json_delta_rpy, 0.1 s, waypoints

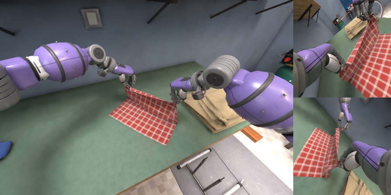R 558 -67 147, 11 -5 -99, 68 73 4, 0, tips 15 42 123, 21 55 126, 4 56 125, -13 50 122. L 658 170 131, 11 -5 -99, -55 83 -10, 0, tips 16 -44 123, 21 -58 126, 4 -59 126, -13 -52 121. Base. Head 8 42. Camera 177 12 494, 74 10 -67, 14 -99 0

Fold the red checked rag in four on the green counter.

{"right": {"position": {"x": 28.0, "y": -11.3, "z": -2.1}, "rotation": {"roll": -1.0, "pitch": -2.9, "yaw": -0.5}, "thumb": {"thumb_x": 1.7, "thumb_y": 12.2, "thumb_z": -5.6}, "index": {"index_x": -0.7, "index_y": -10.2, "index_z": -3.9}, "middle": {"middle_x": 0.3, "middle_y": -3.8, "middle_z": -1.8}, "ring": {"ring_x": 0.0, "ring_y": 0.2, "ring_z": -0.8}}, "left": {"position": {"x": 24.3, "y": -9.5, "z": -1.7}, "rotation": {"roll": -0.4, "pitch": -1.0, "yaw": 0.9}, "thumb": {"thumb_x": 0.8, "thumb_y": -10.2, "thumb_z": -4.1}, "index": {"index_x": -0.6, "index_y": 9.7, "index_z": -3.4}, "middle": {"middle_x": -0.2, "middle_y": 4.6, "middle_z": -2.6}, "ring": {"ring_x": 0.0, "ring_y": -0.9, "ring_z": 0.0}}, "base": {"forward": 0.0, "left": -0.1, "turn_left": 0.0}, "head": {"pan": -0.1, "tilt": -0.2}}
